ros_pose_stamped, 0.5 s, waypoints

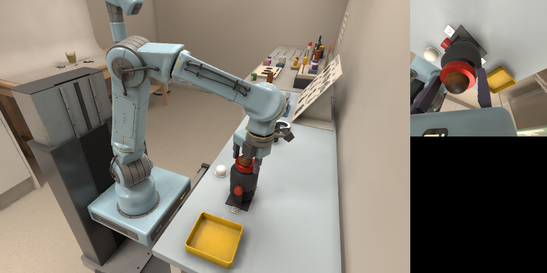R 486 40 136, 0 0 -100, 87 -50 0, 72. Camera 567 -452 538, -36 77 -53, 90 43 0
pose: {position: {x: 0.4860, y: 0.0396, z: 0.1360}, orientation: {x: -0.866, y: -0.499, z: 0.002, w: 0.001}}
gripper: {position: 0.0717}

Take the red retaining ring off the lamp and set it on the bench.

pose: {position: {x: 0.4815, y: 0.0455, z: 0.1364}, orientation: {x: -0.838, y: -0.546, z: 0.002, w: 0.001}}
gripper: {position: 0.0328}
